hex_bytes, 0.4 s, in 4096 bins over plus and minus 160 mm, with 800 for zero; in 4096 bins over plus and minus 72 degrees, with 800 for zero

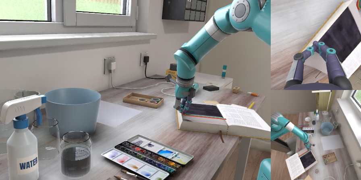R 193 323 914, 9 92 39, 73 -32 60, 0, tips 0 -3 122, 10 0 124, -10 2 124. Camera 1132, 2 27 96, 100 -7 0

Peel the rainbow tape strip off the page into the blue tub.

6F09177C8875833846FFF800800800800800800800800800
